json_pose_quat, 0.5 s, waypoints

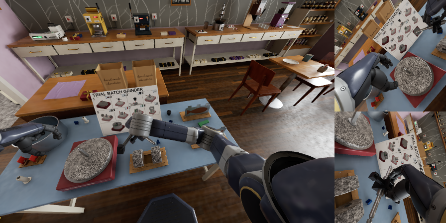R 457 58 195, 20 -24 -95, 75 66 0, 26, tips 14 24 124, 23 66 125, 6 66 125, -10 43 56, -22 42 50. L 402 384 292, 0 0 -100, -94 34 0, 51, tips 15 -14 125, 24 -80 125, 6 -81 125, -10 -40 66, -22 -39 60. Base. Camera 111 -15 691, 67 -15 -73, -21 -98 0
{"right": {"position": [0.457, 0.058, 0.195], "rotation": [0.144, 0.406, 0.900, -0.067], "gripper": 0.026, "thumb": [0.014, 0.024, 0.124], "index": [0.023, 0.066, 0.125], "middle": [0.006, 0.066, 0.125], "ring": [-0.010, 0.043, 0.056], "little": [-0.022, 0.042, 0.050]}, "left": {"position": [0.402, 0.384, 0.292], "rotation": [0.000, 0.572, -0.820, 0.000], "gripper": 0.051, "thumb": [0.015, -0.014, 0.125], "index": [0.024, -0.080, 0.125], "middle": [0.006, -0.081, 0.125], "ring": [-0.010, -0.040, 0.066], "little": [-0.022, -0.039, 0.060]}, "base": [0.000, 0.000, 0.000]}

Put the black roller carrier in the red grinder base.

{"right": {"position": [0.441, 0.233, 0.253], "rotation": [0.153, 0.178, 0.972, -0.029], "gripper": 0.012, "thumb": [0.016, 0.047, 0.117], "index": [0.022, 0.054, 0.121], "middle": [0.006, 0.055, 0.120], "ring": [-0.010, 0.043, 0.055]}, "left": {"position": [0.402, 0.384, 0.293], "ring": [-0.011, -0.040, 0.066], "little": [-0.021, -0.038, 0.060]}}
